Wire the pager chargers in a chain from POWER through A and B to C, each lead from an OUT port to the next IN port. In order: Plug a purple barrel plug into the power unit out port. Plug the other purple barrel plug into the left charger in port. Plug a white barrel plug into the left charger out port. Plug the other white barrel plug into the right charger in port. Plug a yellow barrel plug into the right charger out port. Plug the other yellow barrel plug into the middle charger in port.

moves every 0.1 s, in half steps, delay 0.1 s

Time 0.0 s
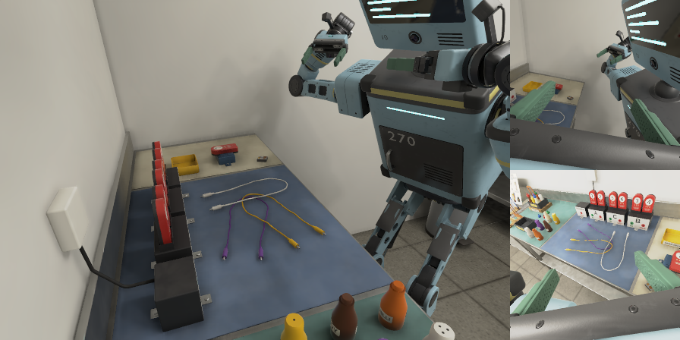C526 R553537530450551430418498557110e549569604 L580523415468507594595504532110e630588365

hold
B502502500
B507506499
B515512498
B523518498
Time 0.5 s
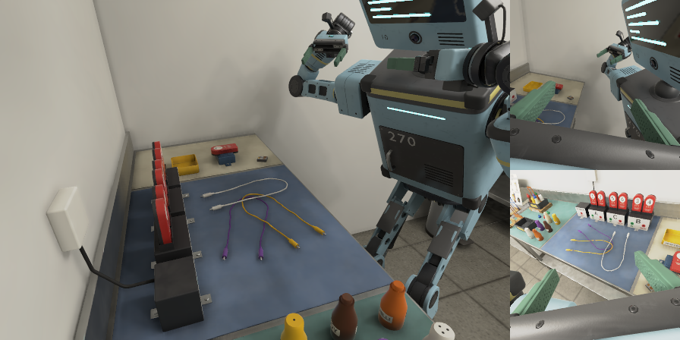C526 R553537528449550430418498557110e549569603 L579522413468508594595504532110e630588363

B530524497
B535529496
B539532496
B542534496
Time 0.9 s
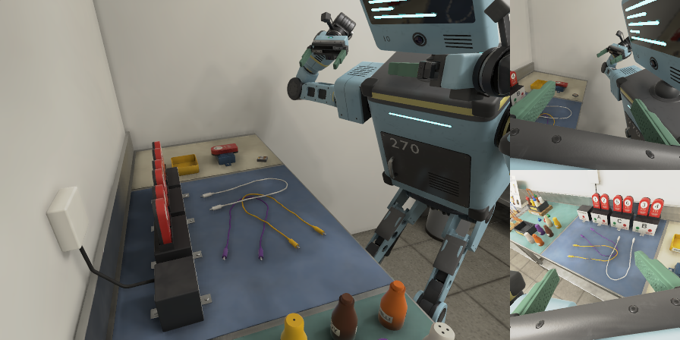C526 R549537512449551431419498558110e546569589 L574523397469507595595504531110e625588349

B543535496
B543536495
B542535495
B540533496
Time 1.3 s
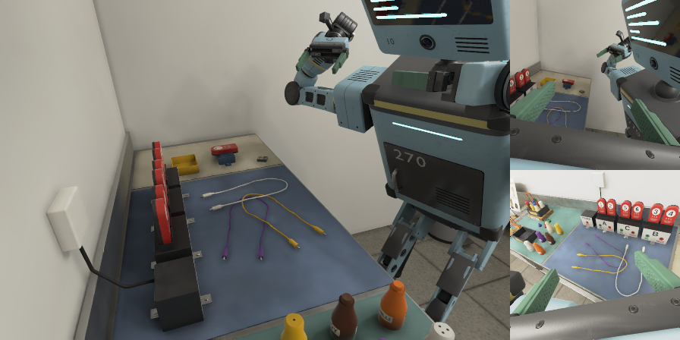C526 R543537490448551431420498559110e542569567 L567523374470507595595504530110e617588326

B536529496
B531525497
B525520497
B518515498
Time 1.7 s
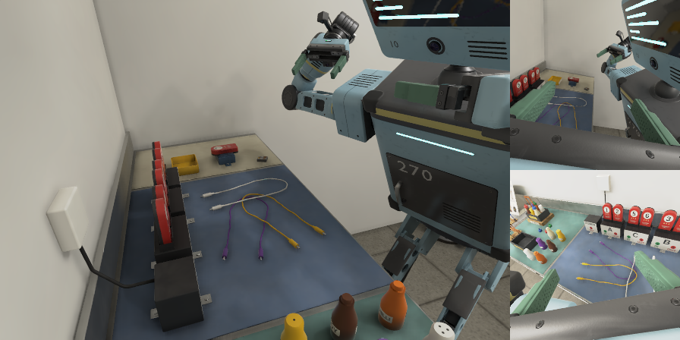C526 R538537472447551432420498560110e538569549 L561523356471507595596504529110e610588307

B511509499
hold
hold
hold
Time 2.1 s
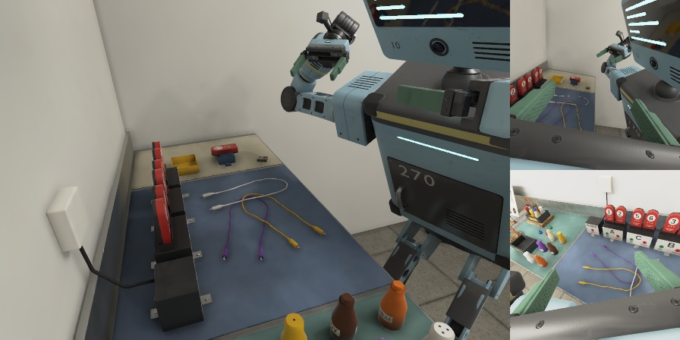C526 R537537467447551432420498560110e536569542 L559523351471507596596504528110e608588300

hold
hold
hold
hold
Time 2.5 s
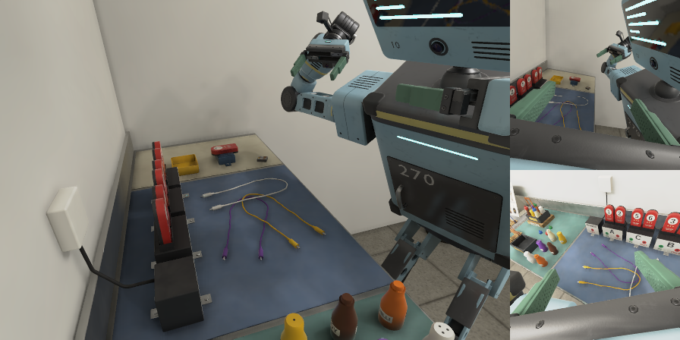C526 R537537468447551432420498560110e536569543 L559523352471507596596504528110e608588300

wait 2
R499500498
R497500497500498500500
R496500495
R494500494499498498500
